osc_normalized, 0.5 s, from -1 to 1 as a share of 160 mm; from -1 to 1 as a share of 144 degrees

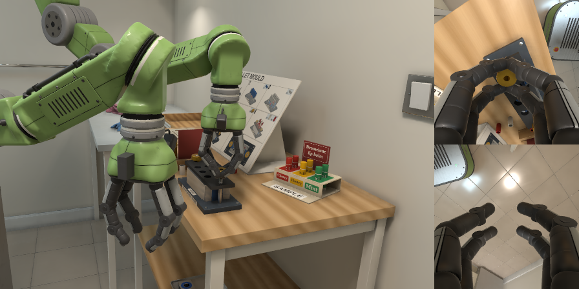R 495 -276 74, 0 0 -100, 98 -21 0, 28, tips 18 -22 147, 18 22 147, -18 22 147, -18 -22 147. L 581 -12 90, 0 0 -100, -100 -2 0, 0, tips 19 6 145, 18 -6 145, -18 -6 145, -18 5 145. Base. Camera 649 -741 346, -11 96 -26, 99 12 4

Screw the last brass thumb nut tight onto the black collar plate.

[0.000, 0.000, 0.000, 0.000, 0.000, 0.000, 0.55, 0.000, 0.000, 0.000, 0.000, 0.000, 0.000, 0.000, 0.000, 0.000, 0.000, 0.000, 0.000, -0.001, 0.000, -0.061, 0.000, 0.000, 0.000, 1.00, 0.000, 0.000, 0.000, 0.000, 0.000, 0.000, 0.000, 0.000, 0.000, 0.000, 0.000, 0.000, 0.000, 0.000, 0.000]
